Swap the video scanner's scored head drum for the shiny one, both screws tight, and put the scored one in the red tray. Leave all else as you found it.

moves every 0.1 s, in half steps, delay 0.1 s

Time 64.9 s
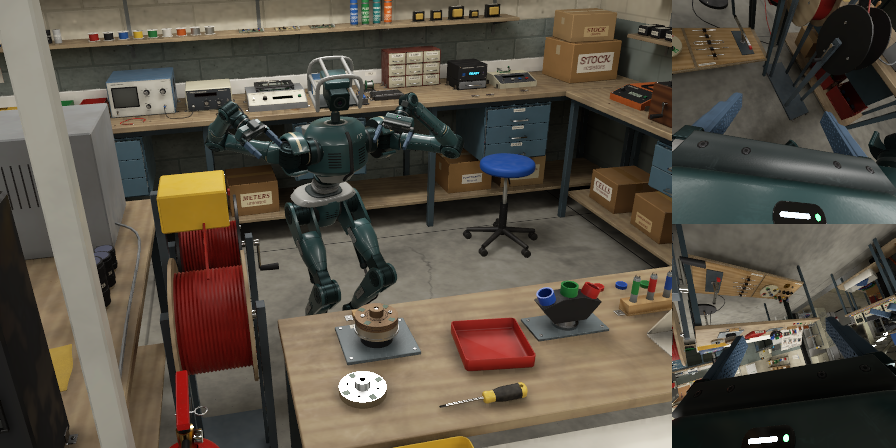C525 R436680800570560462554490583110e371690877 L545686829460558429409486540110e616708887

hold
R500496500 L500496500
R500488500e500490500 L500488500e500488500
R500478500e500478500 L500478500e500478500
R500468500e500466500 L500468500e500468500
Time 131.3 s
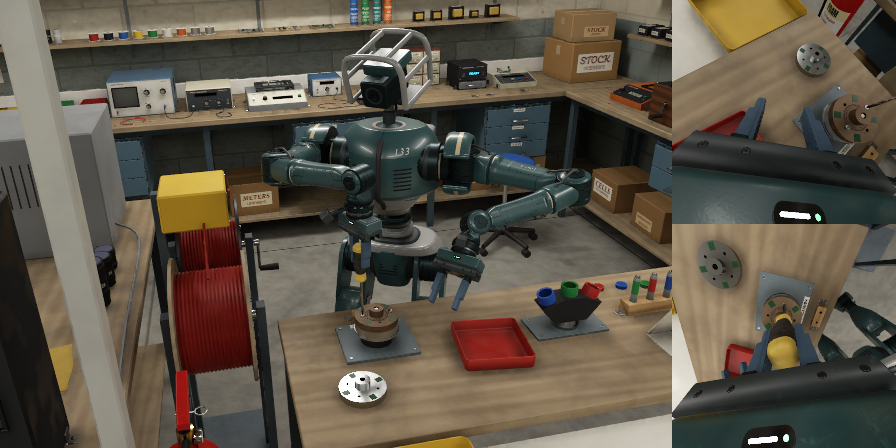C525 R511684587500600500431500573029e459639640 L559705570458571443420500559050e650656630

R504506499500378500500
R502506499500378500500
R502506499500378500500
R502506499502386499500
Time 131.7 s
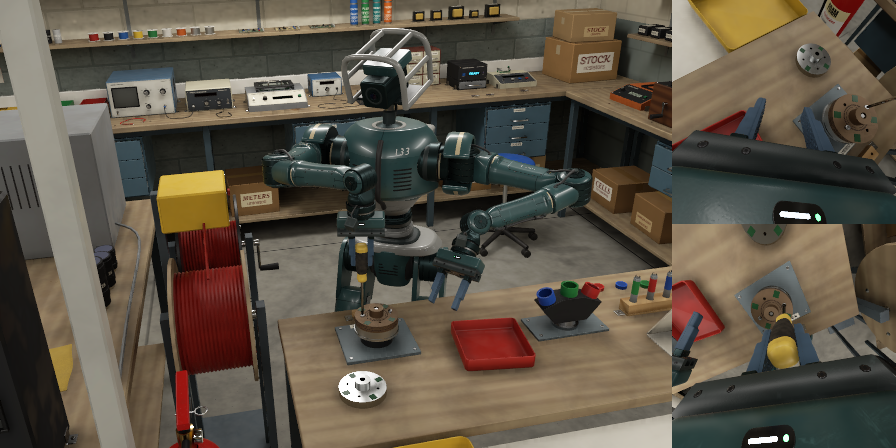C525 R512684586500600500400500494029e459641639 L559705570458571443420500559050e650655630

R500506500502426499500
R500506500500470500500
hold
hold
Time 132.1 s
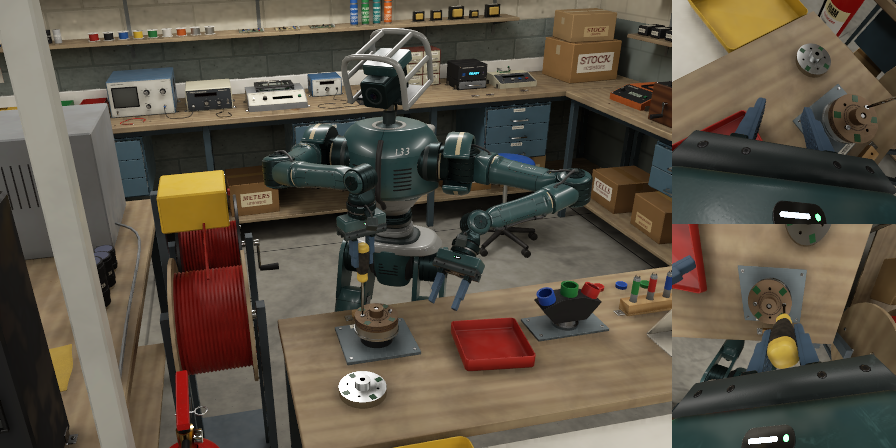C525 R512684586500600500412500452029e460641639 L559705570458571443420500559050e650655630

R498496501500514500500
R497488499500534500500
R497486499502570499500
R498492501500600500500
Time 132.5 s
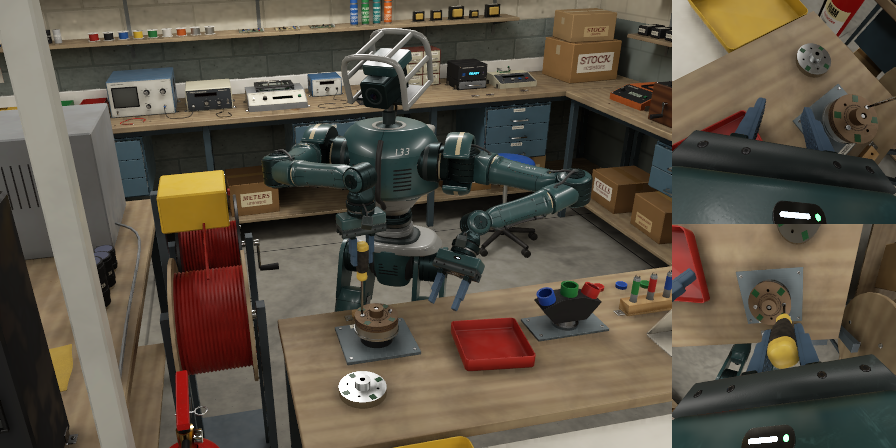C525 R512683586500600500403500478029e460640639 L559705570458571443420500559050e650656630

R498498501500614500500
R498500501500618500500
R496500501500620500500e495488504
R496500501500618500500
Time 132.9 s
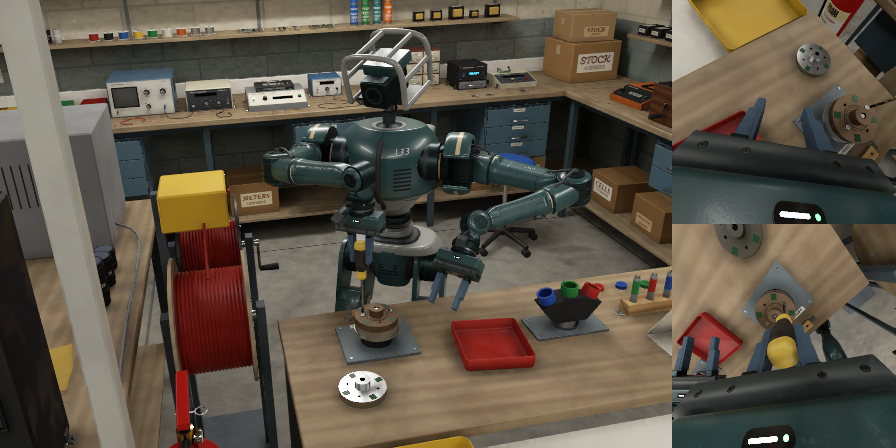C525 R511682586500600500413500550029e459639639 L559705570458571443420500559050e650655630

R498498501500618500500
R501500502500618500500
R501500502500618500500
R500500504500618500500
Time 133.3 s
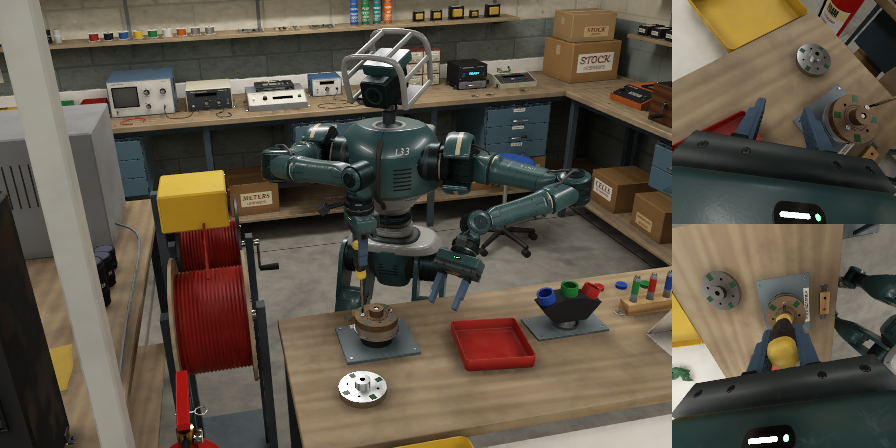C525 R511683587500600500481500598029e459637640 L559705570458571443420500559050e650655630

R501498504500620500500
R501500502500620500500
R503500501500618500500
R503498501500618500500
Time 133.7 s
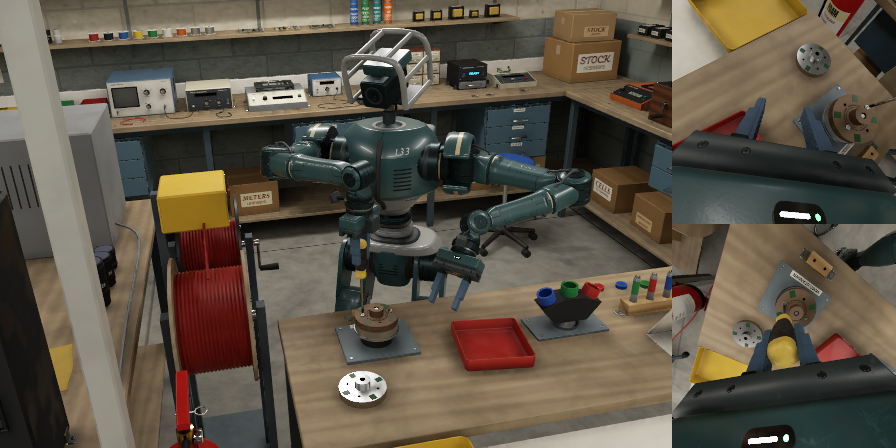C525 R511683587500600500563500577029e458636641 L559705570458571443420500559050e650655630

R503498501500618500500
R503500501500618500500
R503500501500620500500e505482502
R502500499500620500500
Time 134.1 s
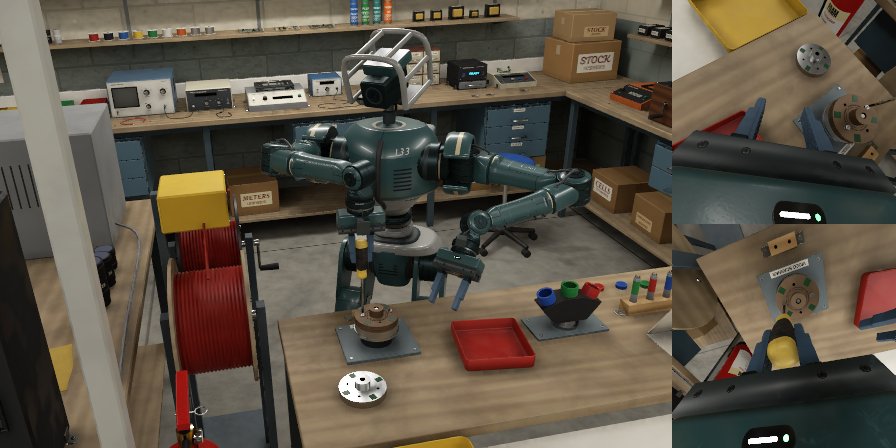C525 R512682588500600500600500502029e459634641 L559705570458571443420500559050e650655630

R502498499500618500500
R502500499502616499500
R501500497502606499500
R501504497500588500500
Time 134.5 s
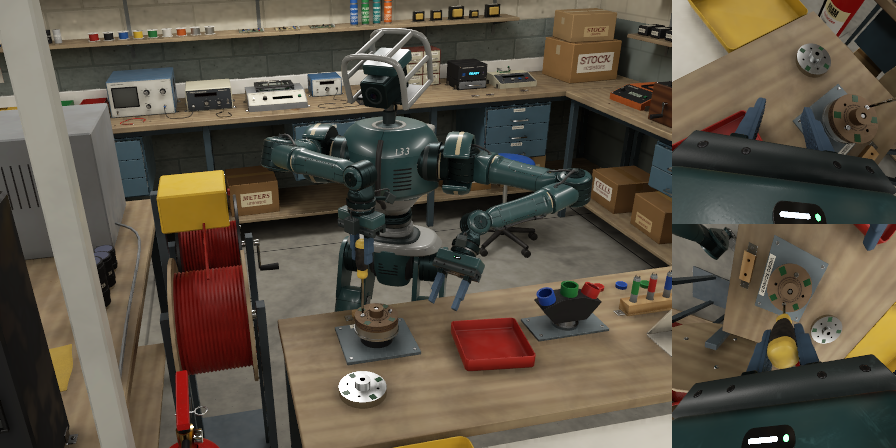C525 R512682587500600500567500426029e460631642 L559705570458571443420500559050e650655630

R502510499500556500500
R501516502500518500500
R498512501500460500500
R498506501500408500500
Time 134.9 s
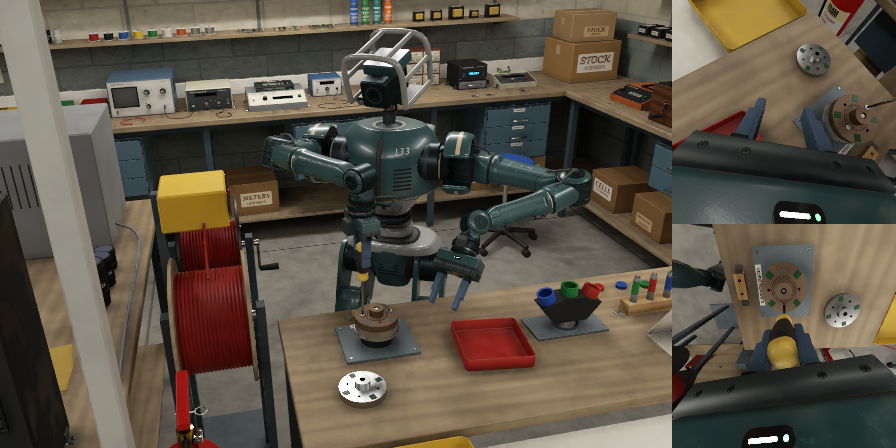C525 R512684587500600500543500410029e460630642 L559705570458571443420500559050e650655630

R498506501500384500500
R498506501500380500500
R496506500500378500500
R496506500499378498500
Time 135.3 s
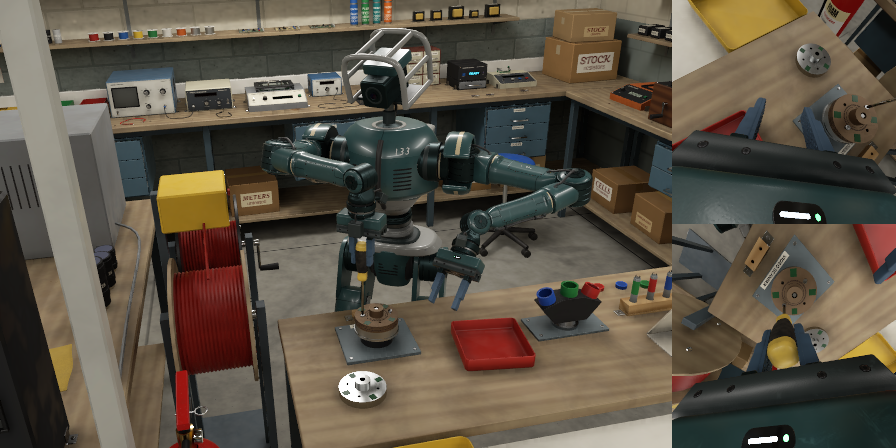C525 R512684588500600500595500469029e459633641 L559705570458571443420500559050e650655630

R496506500499378498500
R497506499498378501500
R499506498498378501500
R499506496500378500500
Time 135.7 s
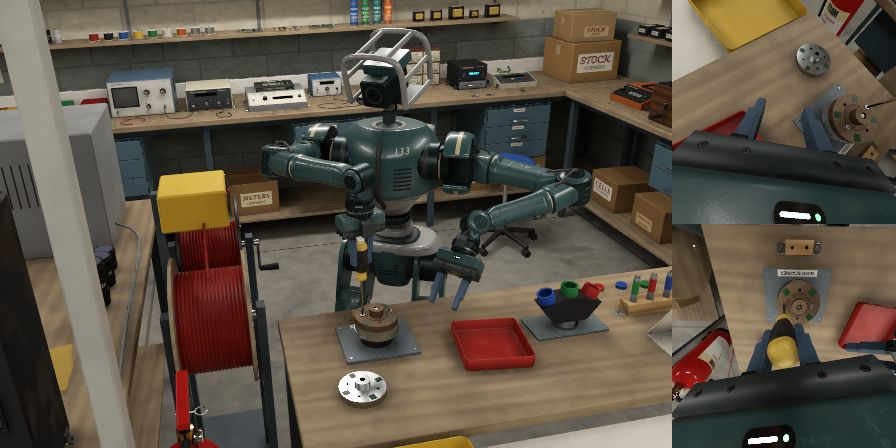C525 R511684588500600500584500554029e458635641 L559705570458571443420500559050e650655630

R499506496500378500500
R499506496499378498500
R499506496499376498500
R500506496499376498500
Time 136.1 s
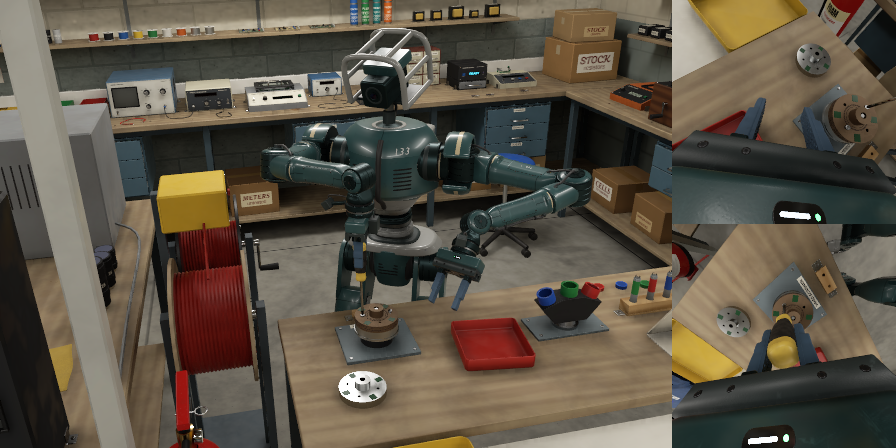C525 R511684587500600500513500599029e458637640 L559705570458571443420500559050e650655630

R500506496500378500500
R501506497500378500500
R501506497500378500500
R501506497500378500500
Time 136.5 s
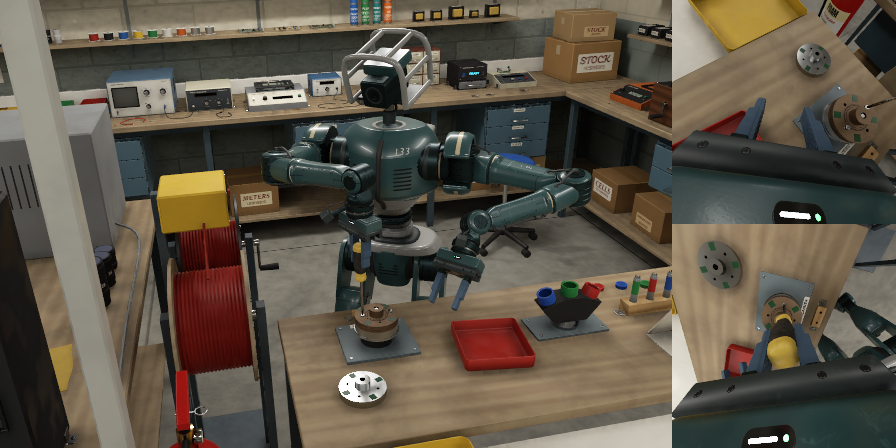C525 R511684587500600500431500573029e459639640 L559705570458571443420500559050e650655630

R504506499500378500500
R504506499500378500500
R502506499500378500500
R502506499500386500500
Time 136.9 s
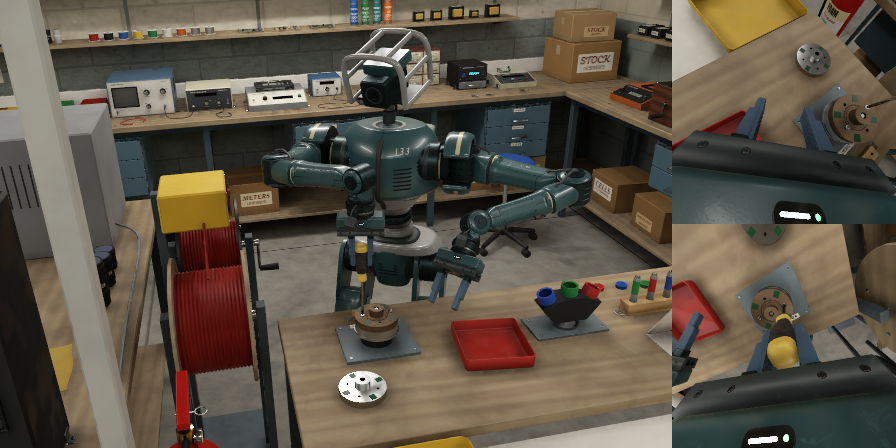C525 R511684586500600500400500494029e459640639 L559705570458571443420500559050e650655630

R502506499500426500500
R500506500500470500500
hold
hold
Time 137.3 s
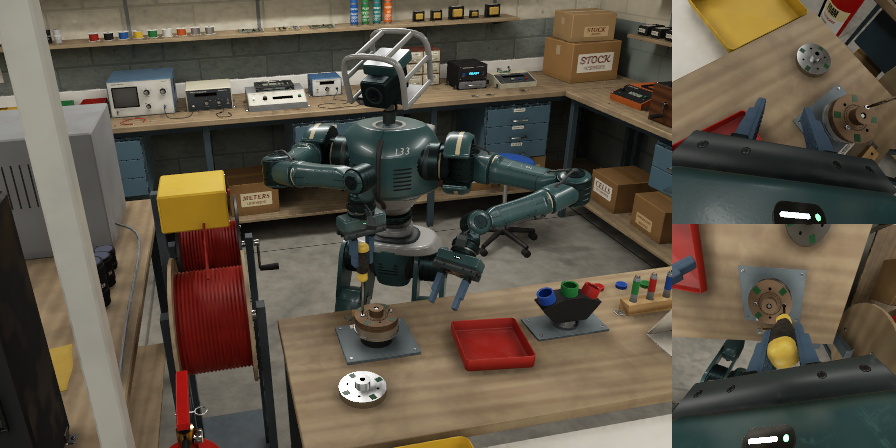C525 R512684587500600500412500452029e459641639 L559705570458571443420500559050e650655630

R500496500502514499500
R499488498502536499500
R498486501500570500500
R498492501500600500500
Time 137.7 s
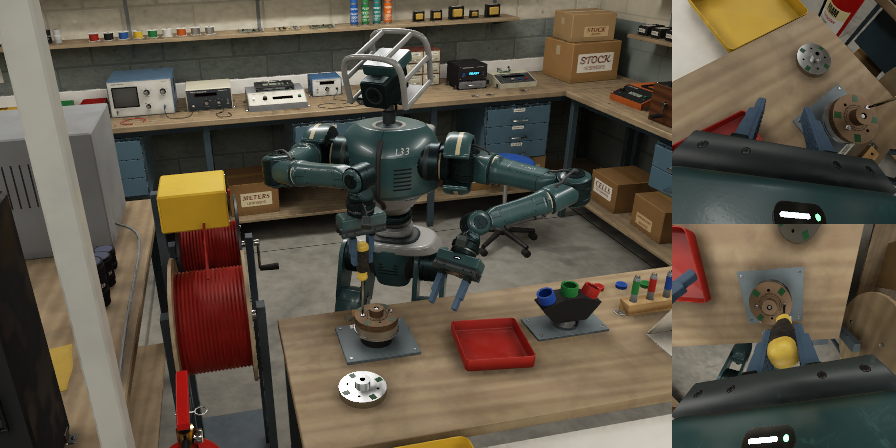C525 R512682586500600500402500478029e459640639 L559705570458571443420500559050e650655630

R496498500500614500500
R497500499500618500500e499488503
R498500501500618500500
R499498503500618500500
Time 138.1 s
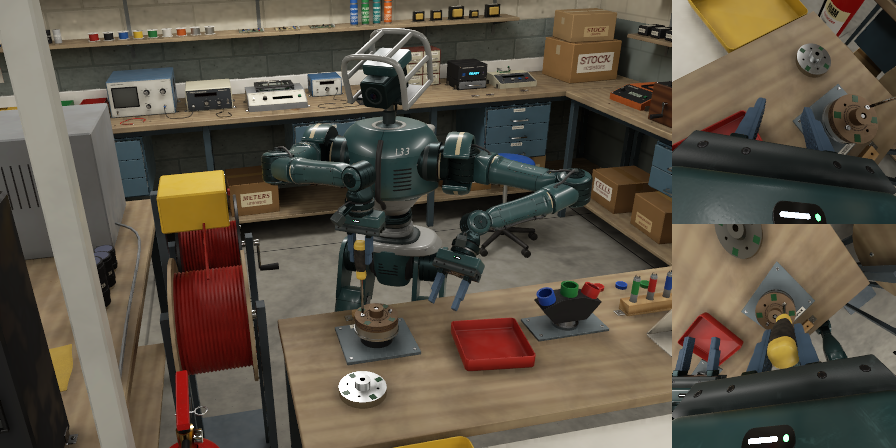C525 R511682586500600500413500550029e459639640 L559705570458571443420500559050e650655630

R499500503502618499500
R499500503500618500500
R499500503500620500500
R500498504500620500500
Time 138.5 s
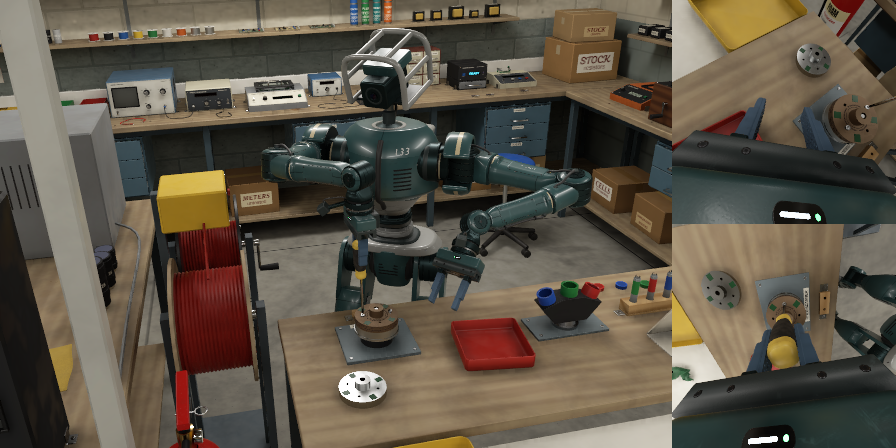C525 R511682587500600500482500598029e459637640 L559705570458571443420500559050e650655630

R501500502500618500500
R501500502500618500500
R503500501500618500500
R503498501500620500500
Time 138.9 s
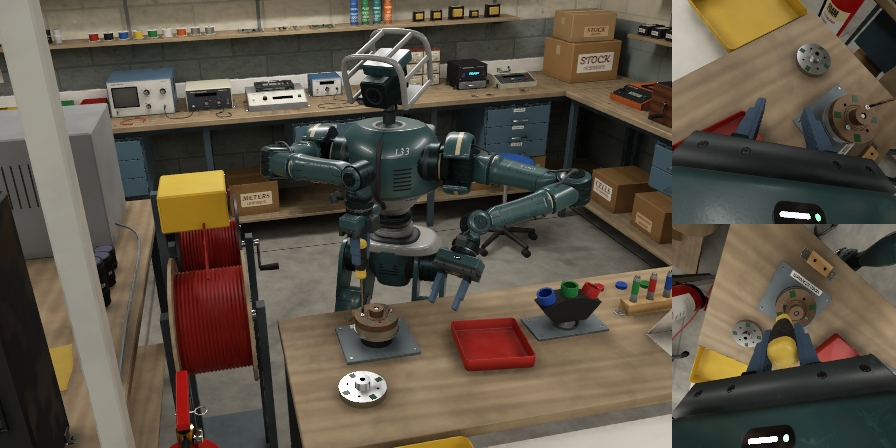C525 R511682587500600500563500578029e458636641 L559705570458571443420500559050e650655630

R503498501500620500500e505482502
R503500501500618500500
R503500501500618500500
R503500501502618499500
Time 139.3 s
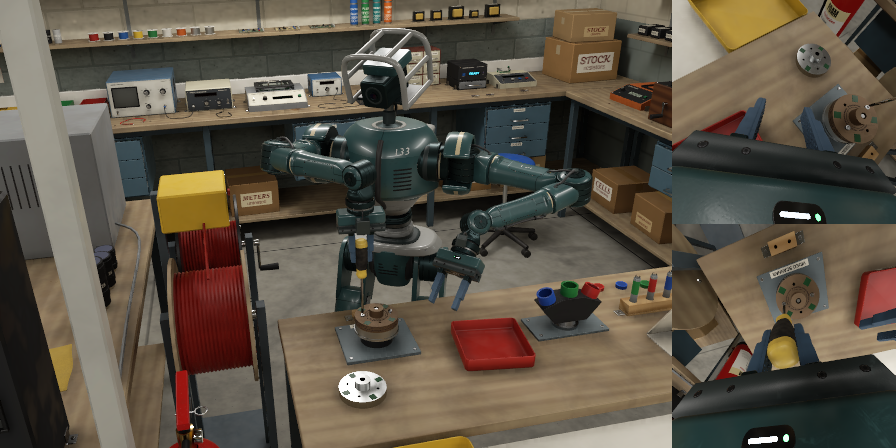C525 R511682588500600500600500502029e459633641 L559705570458571443420500559050e650655630

R504500499502618499500
R503498497500616500500
R501500497500606500500
R500504500500588500500
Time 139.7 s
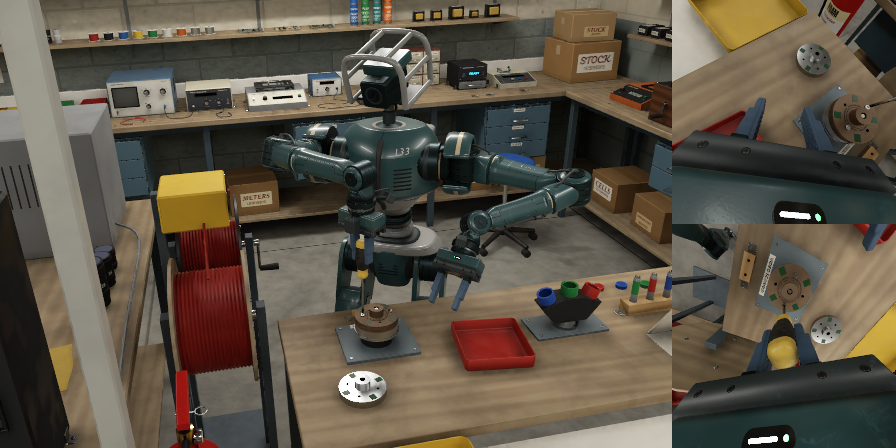C525 R512682587500600500560500420029e460630642 L559705570458571443420500559050e650655630

R500510500500556500500
R500516500500518500500
R500512500500460500500
R498506501500410500500
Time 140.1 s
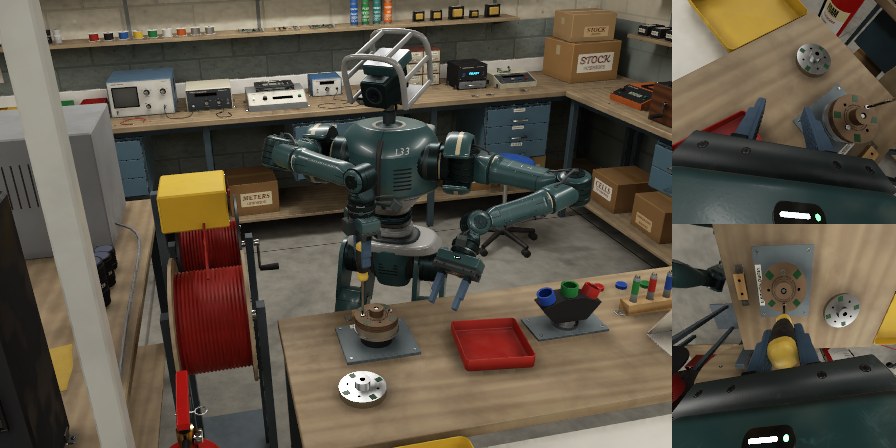C525 R512684587500600500543500410029e460630642 L559705570458571443420500559050e650655630

R498506501500384500500
R496506501500378500500
R496506501500378500500
R496506500500378500500
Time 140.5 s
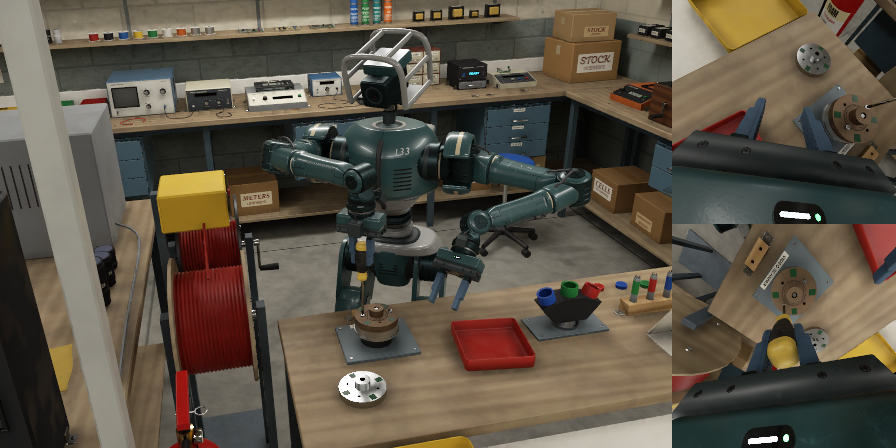C525 R512684588500600500595500469029e459632641 L559705570458571443420500559050e650655630

R497506499500378500500
R497506499500378500500
R497506497499378498500
R497506497499376498500
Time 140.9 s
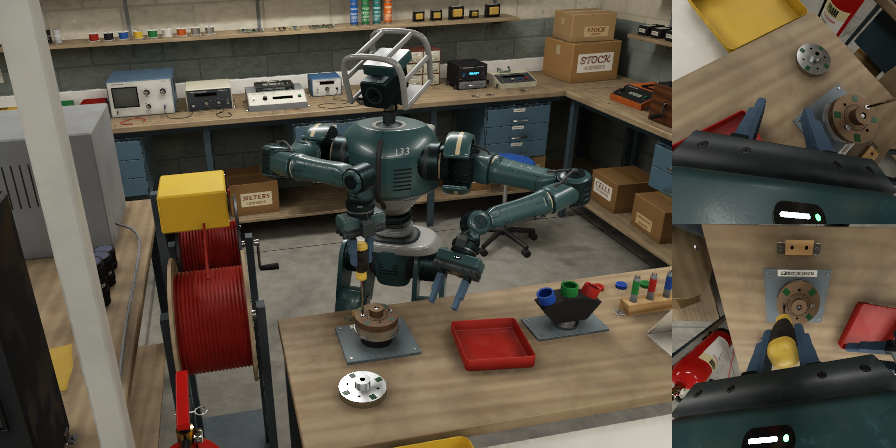C525 R511684588500600500584500554029e459635641 L559705570458571443420500559050e650655630

R499506496499378498500
R499506496500378500500
R499506496500378500500
R500506496499378498500
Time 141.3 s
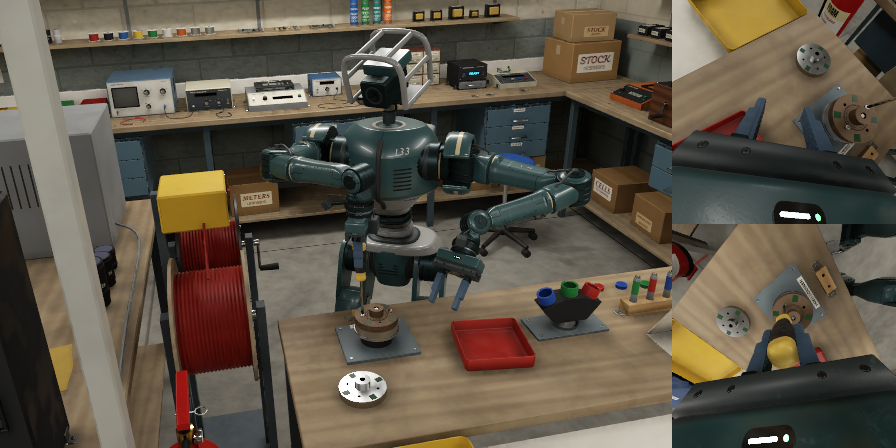C525 R511684587500600500512500599029e458637640 L559705570458571443420500559050e650655630

R501506497499378498500
R501506497500378500500
R503506497500376500500
R504506499500376500500
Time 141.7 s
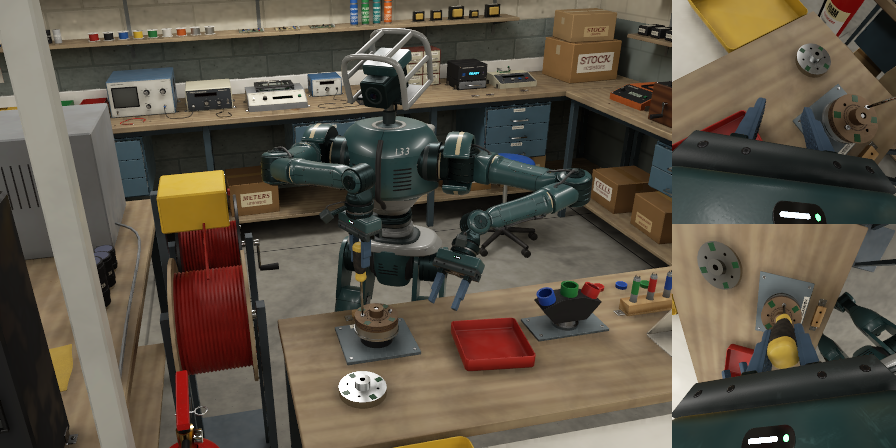C525 R511684587500600500432500573029e459639640 L559705570458571443420500559050e650655630

R502506499500378500500
R502506499500378500500
R502506499502378499500
R502506499500386500500
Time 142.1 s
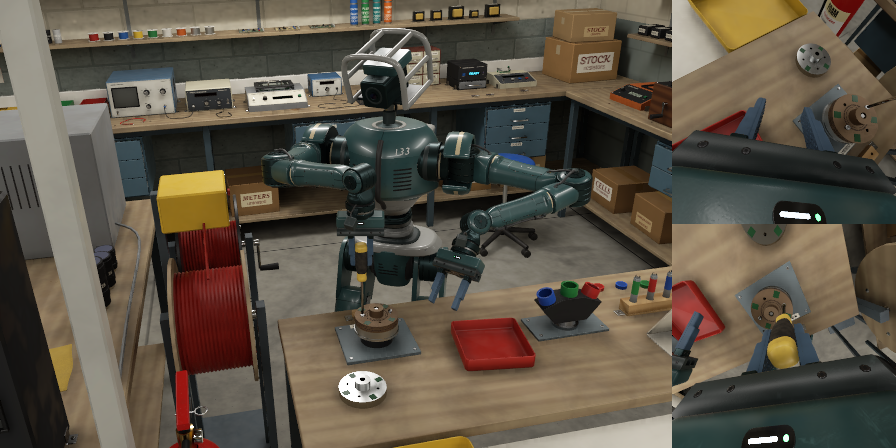C525 R511684586500600500400500494029e459640639 L559705570458571443420500559050e650655630

R503506501500426500500
R500506500500470500500
hold
hold
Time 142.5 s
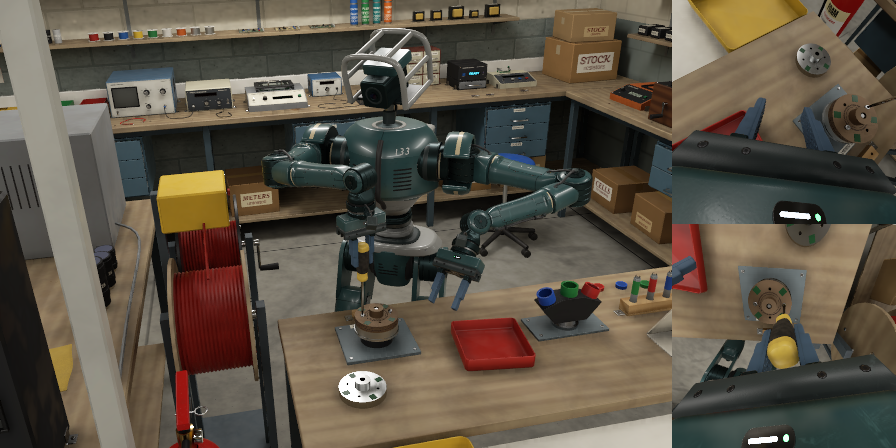C525 R512684586500600500412500453029e459641639 L559705570458571443420500559050e650655630

R500496500502514499500
R499488498502534499500
R498486501500568500500
R496492501500600500500e497484503
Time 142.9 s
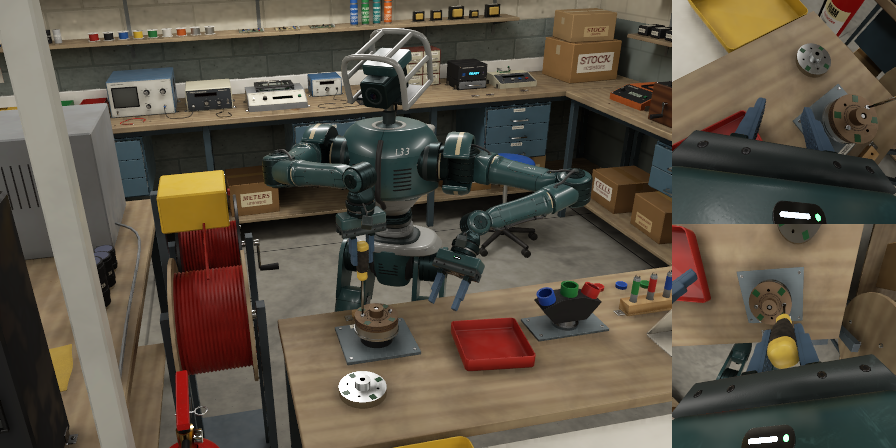C525 R512682586500600500403500477029e460640639 L559705570458571443420500559050e650655630

R496498501500616500500
R496500500500618500500
R498500501500618500500
R499500503500618500500
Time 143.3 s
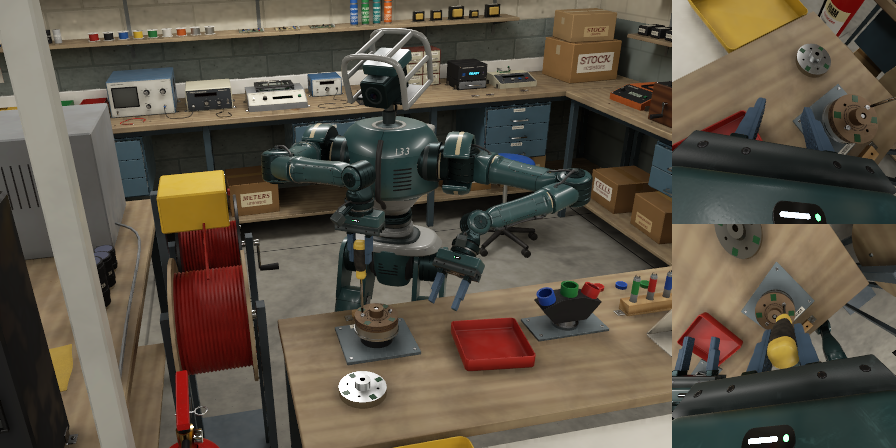C525 R511682586500600500413500549029e459638640 L559705570458571443420500559050e650655630

R499500503500620500500
R499498503500620500500
R501498502500618500500
R501500504500618500500
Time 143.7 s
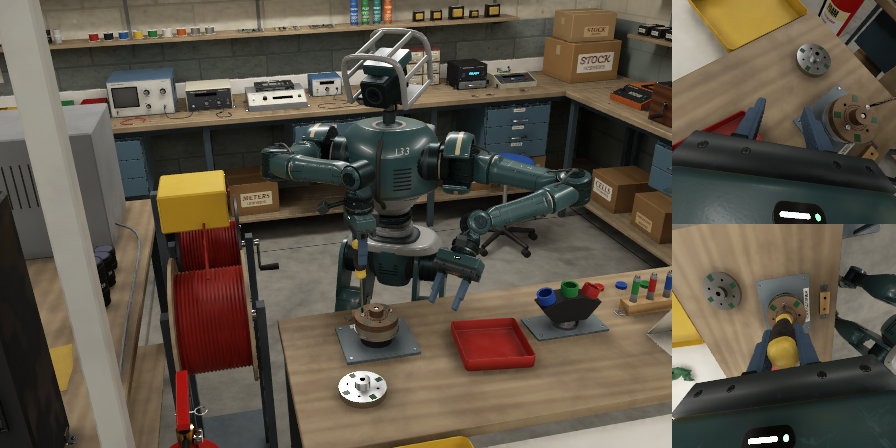C525 R511682587500600500482500598029e459637640 L559705570458571443420500559050e650655630

R501500504500618500500
R501500502500618500500
R503498501500618500500
R503500501500618500500
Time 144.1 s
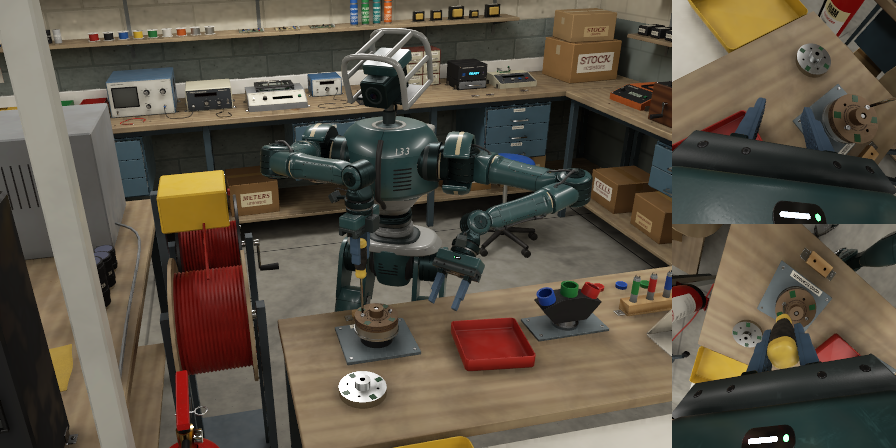C525 R511682587500600500563500578029e458635641 L559705570458571443420500559050e650655630

R503500501500620500500e502482506
R503500501500620500500
R503498501500618500500
R504500499500618500500
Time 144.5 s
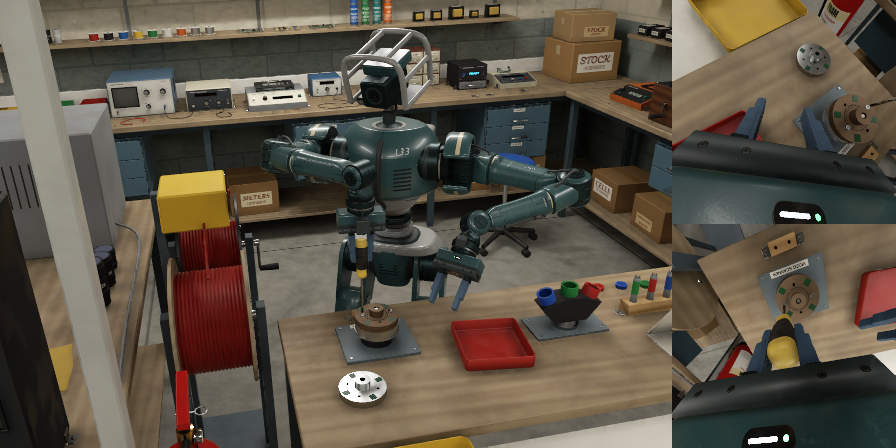C525 R511682588500600500600500491029e459631642 L559705570458571443420500559050e650655630

R504498499500618500500
R502498499500616500500
R501500497500606500500
R501504497500588500500
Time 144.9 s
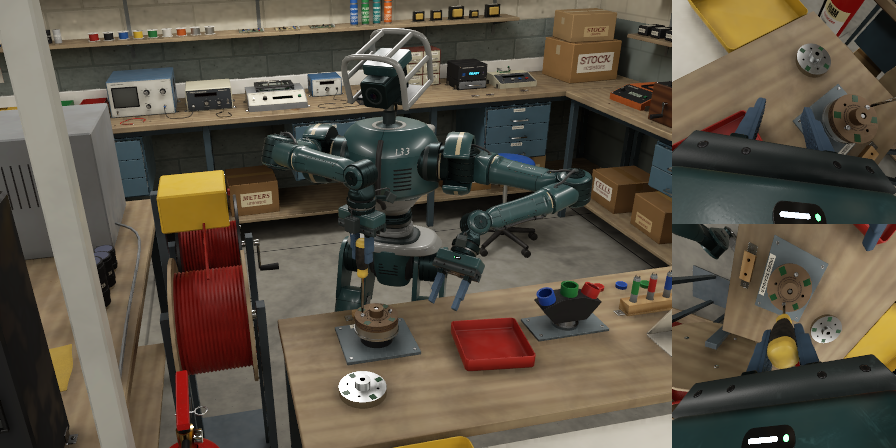C525 R512682588500600500567500426029e460629642 L559705570458571443420500559050e650655630

R501510497500556500500
R500516500500518500500
R499514503500460500500
R498506501500408500500
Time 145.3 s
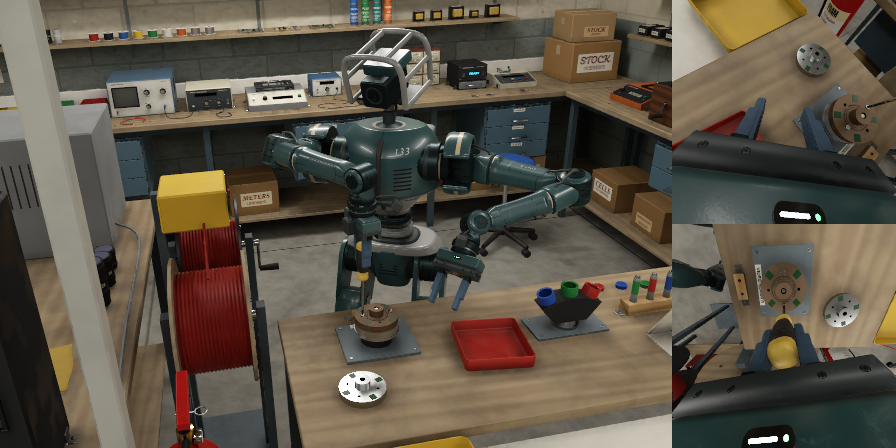C525 R512684587500600500543500410029e461629642 L559705570458571443420500559050e650655630

R496506501500384500500
R496506501500380500500
R496506501500378500500
R496506500500378500500
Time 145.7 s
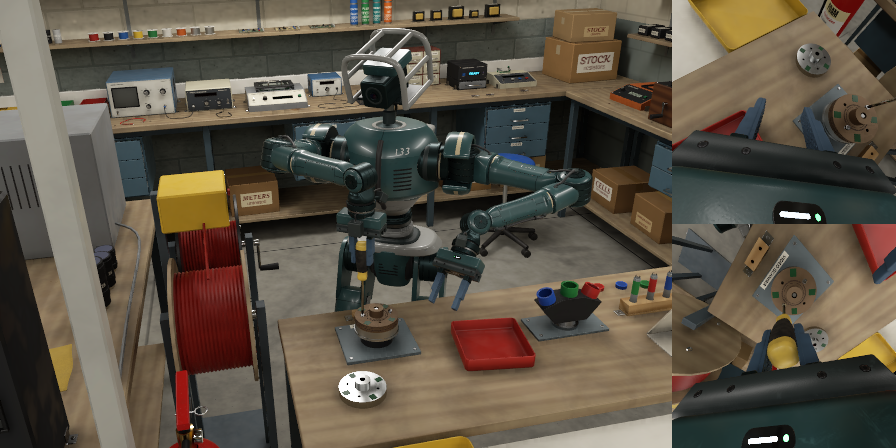C525 R512684588500600500595500469029e459632641 L559705570458571443420500559050e650655630

R496506500500378500500
R496506500500378500500
R497506497500378500500
R497506497500378500500
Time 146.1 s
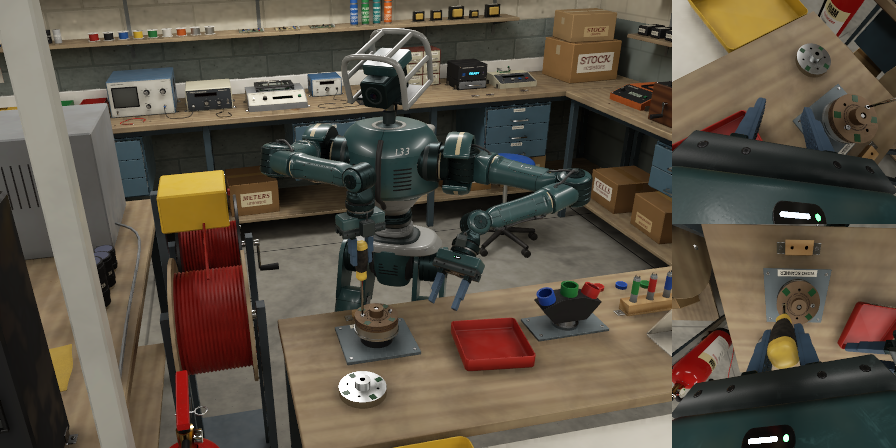C525 R511684588500600500578500562029e458635641 L559705570458571443420500559050e650655630

R497506497500378500500
R499506496500378500500
R499506496500378500500
R499506496500378500500
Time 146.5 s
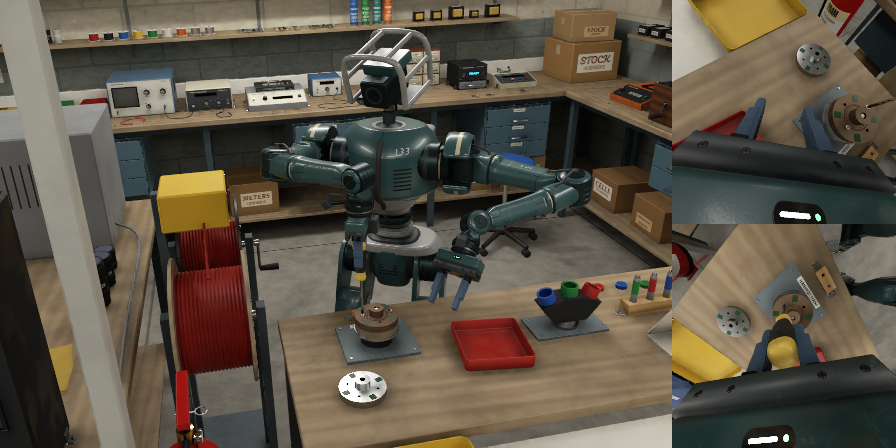C525 R511684587500600500513500599029e458637640 L559705570458571443420500559050e650655630

R499506496499378498500
R500506496500376500500
R503506497500376500500
R503506497500378500500
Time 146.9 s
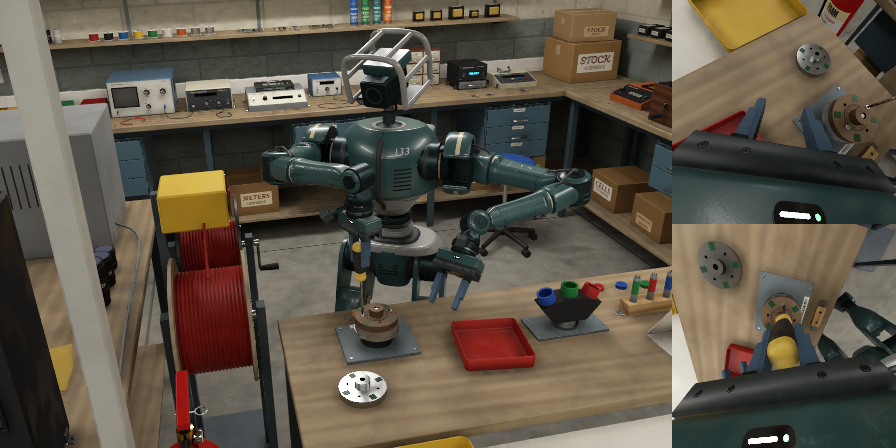C525 R511684587500600500431500573029e459639640 L559705570458571443420500559050e650655630

R502506499500378500500
R502506499500378500500
R502506499500378500500
R502506499500386500500
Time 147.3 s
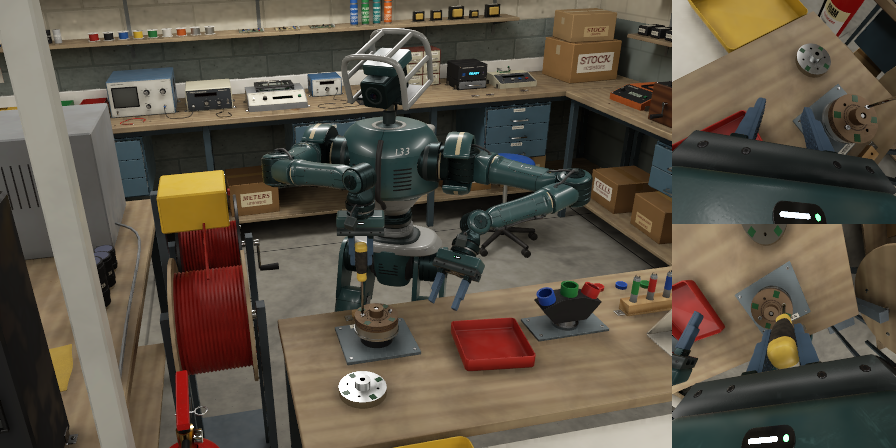C525 R511684586500600500400500494029e459640639 L559705570458571443420500559050e650655630

R502506499500426500500
hold
hold
hold
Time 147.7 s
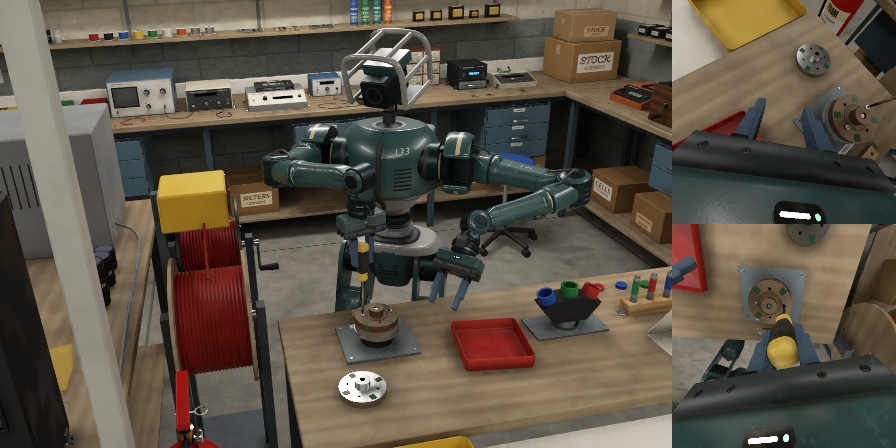C525 R512684586500600500412500453029e459641639 L559705570458571443420500559050e650655630

R500496500502514499500
R497488499502534499500
R498486501500568500500
R498492501500600500500e496484506
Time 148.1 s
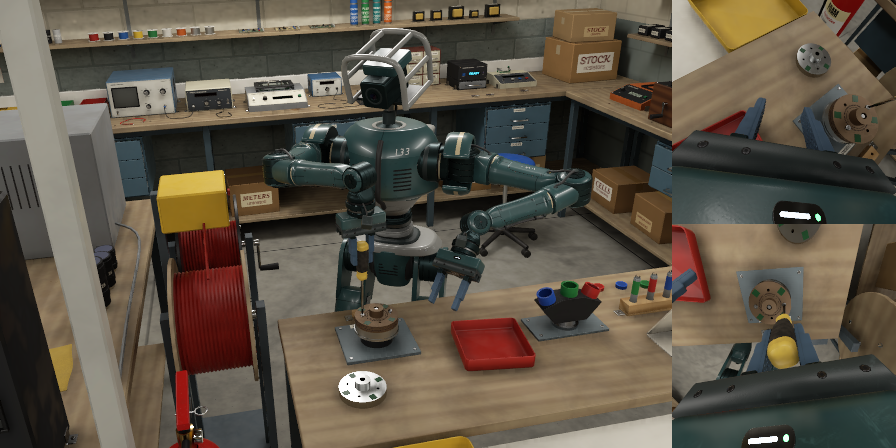C525 R511682586500600500405500469029e460640639 L559705570458571443420500559050e650656630

R498498501500616500500
R496500500500618500500
R496500501500618500500
R496498501500618500500
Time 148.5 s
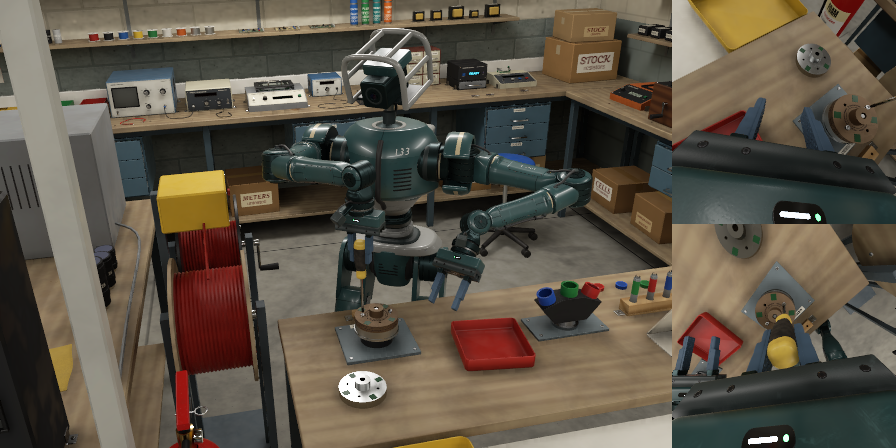C525 R511682586500600500413500549029e459638640 L559705570458571443420500559050e650655630

R499498503500618500500
R501500504500618500500
R501500504500620500500
R501500502500620500500
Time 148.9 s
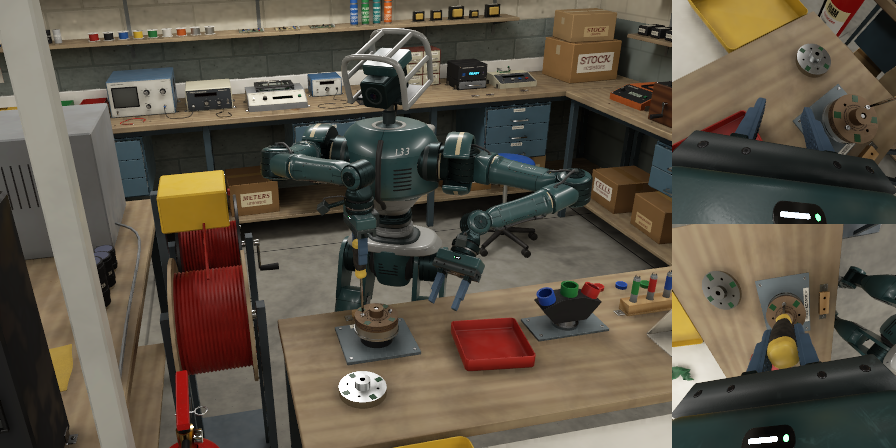C525 R511682587500600500492500600029e458636640 L559705570458571443420500559050e650655630

R501500502500618500500
R501500504500618500500
R501498504500618500500
R503498501500620500500
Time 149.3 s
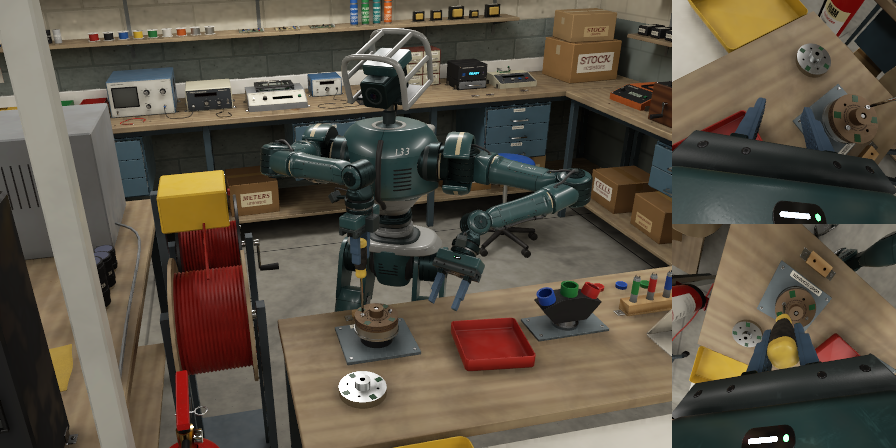C525 R511682588500600500563500578029e458634641 L559705570458571443420500559050e650655630

R503500501500620500500
R504500500500618500500e506482504
R504498499500618500500
R504498499500618500500
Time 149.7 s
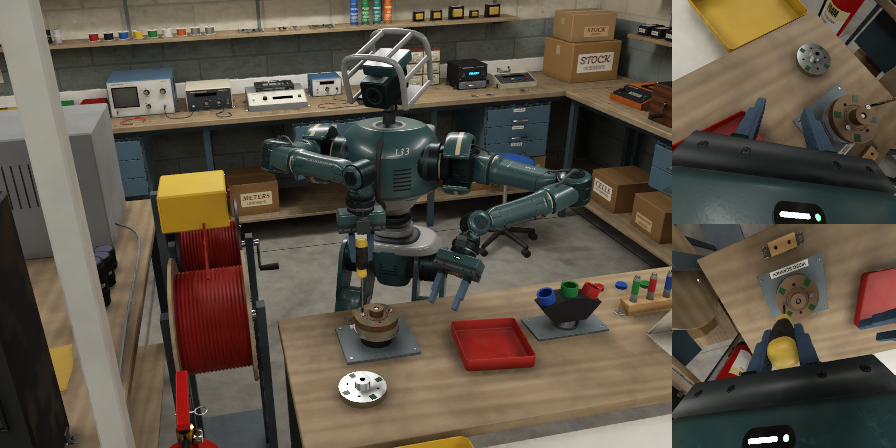C525 R512682588500600500600500502029e459632641 L559705570458571443420500559050e650656630

R502500499500618500500
R501500497500616500500
R501500497500606500500
R501502497500588500500
